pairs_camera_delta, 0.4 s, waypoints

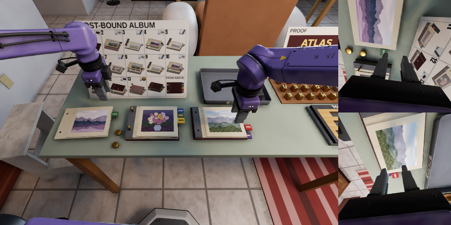R 237 8 567, 11 59 80, 0 -80 60, 35. L -236 -71 606, 0 60 80, -1 -80 60, 33. Base. Head 4 53. Camera 545, 0 -60 -80

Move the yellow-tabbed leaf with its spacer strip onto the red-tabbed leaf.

R: position x=-182 y=-9 z=+19 rotation rx=+0.0 ry=-0.2 rz=+0.1 | L: position x=+0 y=+0 z=+0 rotation rx=-0.1 ry=+0.0 rz=-0.1 | head pan=+0.0 tilt=-0.1
